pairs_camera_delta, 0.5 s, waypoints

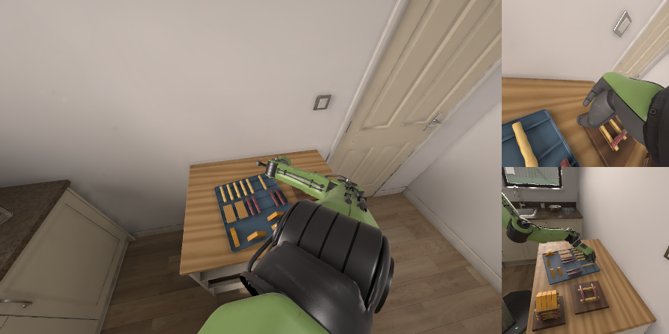R 159 13 916, 7 46 88, 58 -74 34, 12, tips 15 28 125, 15 66 125, 6 43 74, -10 40 66. Base. Head -52 46. Camera 799, 0 -69 -72

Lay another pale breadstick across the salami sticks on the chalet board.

position x=-83 y=-15 z=-24 rotation rx=+3.7 ry=+6.5 rz=+33.4 grip=-1 thumb thumb_x=+0 thumb_y=+0 thumb_z=+0 index index_x=+0 index_y=+0 index_z=+0 middle middle_x=+0 middle_y=+0 middle_z=+0 ring ring_x=+0 ring_y=+0 ring_z=+0 | base forward=+0 left=+0 turn_left=+0.0
